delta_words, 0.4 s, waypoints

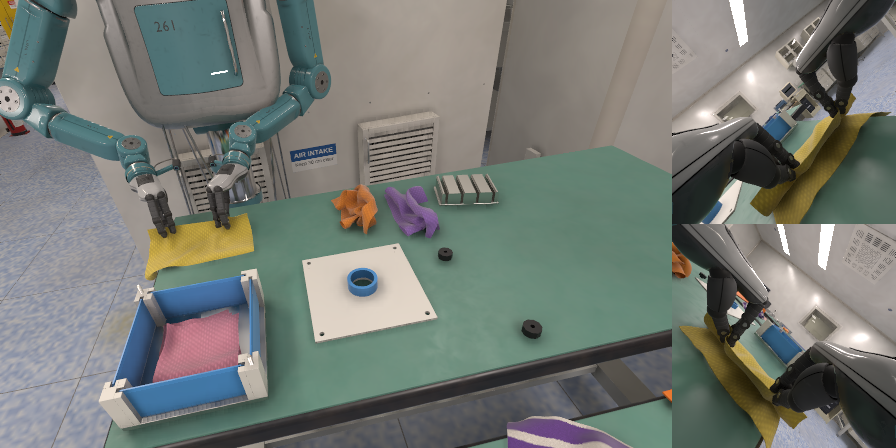R -416 463 680, 22 88 -41, 43 -47 -77, 0, tips 12 42 125, 23 47 125, 3 51 126. L -299 468 701, -6 88 -46, 11 47 88, 0, tips 13 -42 124, 25 -46 124, 2 -49 126. Base. Camera 503, -5 57 82, 100 8 0

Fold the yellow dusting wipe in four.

R left 5 down 7 away 5 tipnear 6 tipright 3t504520492i496488495m502492496 L left 5 down 4 away 8 tipnear 7 tipleft 1t505481492i495509496m502508496
